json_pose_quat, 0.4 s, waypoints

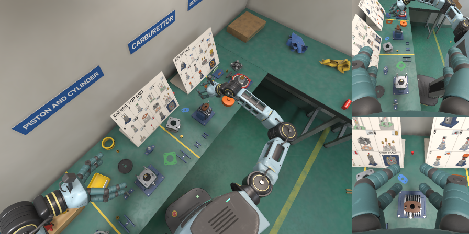R 618 -384 275, 69 23 -68, 32 -95 0, 29, tips 19 -23 131, 19 22 131, -19 23 131, -19 -22 131. L 377 199 566, 10 -86 -50, -97 -20 14, 112, tips 19 66 131, 19 -66 131, -19 -66 131, -19 66 131. Base. Camera 192 74 1144, 37 -24 -90, -55 -84 0
{"right": {"position": [0.618, -0.384, 0.275], "rotation": [0.062, -0.906, -0.148, -0.392], "gripper": 0.029, "thumb": [0.019, -0.023, 0.131], "index": [0.019, 0.022, 0.131], "middle": [-0.019, 0.023, 0.131], "ring": [-0.019, -0.022, 0.131]}, "left": {"position": [0.377, 0.199, 0.566], "rotation": [0.361, 0.690, -0.522, 0.348], "gripper": 0.112, "thumb": [0.019, 0.066, 0.131], "index": [0.019, -0.066, 0.131], "middle": [-0.019, -0.066, 0.131], "ring": [-0.019, 0.066, 0.131]}, "base": [0.000, 0.000, 0.000]}

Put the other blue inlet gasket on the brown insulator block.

{"right": {"position": [0.617, -0.385, 0.275], "rotation": [0.062, -0.905, -0.148, -0.393], "thumb": [0.019, -0.022, 0.132], "middle": [-0.019, 0.022, 0.132], "ring": [-0.019, -0.023, 0.132]}, "left": {"position": [0.376, 0.199, 0.567]}, "base": [0.076, -0.022, 0.034]}
